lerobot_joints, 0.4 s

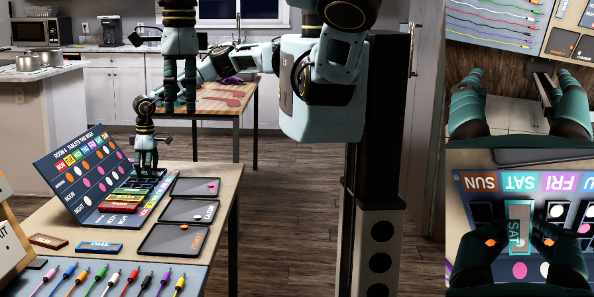R joints 86 57 -115 73 -83 62 115, 508 -408 35, 0 1 -100, 17 99 1, 35, tips 19 -25 130, 19 25 131, -19 25 131, -19 -26 131. L joints 3 125 20 116 -49 93 -58, 358 312 400, 0 0 -100, 0 -100 0, 112, tips 19 66 131, 19 -66 131, -19 -66 131, -19 66 131. Torso joints 733. Base. Camera 318 1277 572, -3 -96 -26, -100 4 -1
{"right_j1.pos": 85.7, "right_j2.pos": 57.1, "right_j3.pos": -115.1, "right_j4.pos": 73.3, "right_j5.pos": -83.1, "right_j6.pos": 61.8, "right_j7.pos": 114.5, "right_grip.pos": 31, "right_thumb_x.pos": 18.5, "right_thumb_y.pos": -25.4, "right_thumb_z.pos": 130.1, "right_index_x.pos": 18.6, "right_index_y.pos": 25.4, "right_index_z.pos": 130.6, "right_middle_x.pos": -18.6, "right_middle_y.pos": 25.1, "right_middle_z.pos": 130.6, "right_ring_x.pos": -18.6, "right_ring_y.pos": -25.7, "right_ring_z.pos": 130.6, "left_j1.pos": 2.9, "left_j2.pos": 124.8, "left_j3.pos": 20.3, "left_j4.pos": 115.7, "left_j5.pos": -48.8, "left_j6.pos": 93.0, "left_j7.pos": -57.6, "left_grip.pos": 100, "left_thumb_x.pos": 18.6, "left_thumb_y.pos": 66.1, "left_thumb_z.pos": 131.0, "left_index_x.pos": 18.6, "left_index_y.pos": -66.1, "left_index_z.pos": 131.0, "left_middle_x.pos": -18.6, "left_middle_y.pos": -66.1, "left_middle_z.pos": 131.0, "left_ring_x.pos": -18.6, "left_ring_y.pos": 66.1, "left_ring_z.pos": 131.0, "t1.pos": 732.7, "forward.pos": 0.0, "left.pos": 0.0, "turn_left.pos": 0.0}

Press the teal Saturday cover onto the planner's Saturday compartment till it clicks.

{"right_j1.pos": 83.0, "right_j2.pos": 54.9, "right_j3.pos": -114.9, "right_j4.pos": 69.8, "right_j5.pos": -82.2, "right_j6.pos": 59.8, "right_j7.pos": 113.3, "right_grip.pos": 18, "right_thumb_x.pos": 18.5, "right_thumb_y.pos": -6.8, "right_thumb_z.pos": 124.2, "right_index_x.pos": 18.6, "right_index_y.pos": -5.2, "right_index_z.pos": 117.7, "right_middle_x.pos": -18.6, "right_middle_y.pos": -5.5, "right_middle_z.pos": 117.7, "right_ring_x.pos": -18.6, "right_ring_y.pos": 5.2, "right_ring_z.pos": 117.6, "left_j1.pos": 1.7, "left_j2.pos": 125.5, "left_j3.pos": 20.8, "left_j4.pos": 115.0, "left_j5.pos": -48.6, "left_j6.pos": 92.6, "left_j7.pos": -57.9, "left_grip.pos": 100, "left_thumb_x.pos": 18.6, "left_thumb_y.pos": 66.1, "left_thumb_z.pos": 131.0, "left_index_x.pos": 18.6, "left_index_y.pos": -66.1, "left_index_z.pos": 131.0, "left_middle_x.pos": -18.6, "left_middle_y.pos": -66.1, "left_middle_z.pos": 131.0, "left_ring_x.pos": -18.6, "left_ring_y.pos": 66.1, "left_ring_z.pos": 131.0, "t1.pos": 732.3, "forward.pos": 0.0, "left.pos": 0.0, "turn_left.pos": 0.0}
